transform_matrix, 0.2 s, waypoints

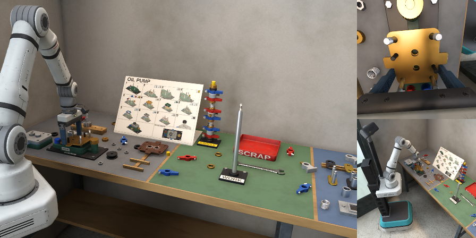R 401 337 858, 0 0 -100, -87 -50 0, 95. Base. Camera -112 -967 1459, 62 70 -35, 76 -65 3
matrix: 0.501 -0.865 -0.001 0.401 -0.865 -0.501 0.000 0.337 0.000 0.001 -1.000 0.858; gripper: 0.095
base: 0.000 0.000 0.000

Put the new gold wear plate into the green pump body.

matrix: 0.501 -0.866 0.001 0.401 -0.866 -0.501 -0.002 0.337 0.002 0.000 -1.000 0.853; gripper: 0.086
